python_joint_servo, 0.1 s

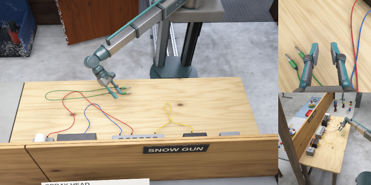R joints 49 82 183 181 45 -92 74, 685 -486 86, 44 57 -70, 81 -58 3, 28. Torso joints 671. Base. Camera 1583 -430 1328, -59 4 -81, 5 100 2
arm.servo_j([0.855, 1.431, 0.183, 0.181, 0.777, -1.613, 1.285])
arm.gripper.move(0.028)
torso.move(0.671)
base.move(0.000, 0.000, 0.000)

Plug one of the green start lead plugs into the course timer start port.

arm.servo_j([0.896, 1.434, 0.191, 0.190, 0.690, -1.796, 1.109])
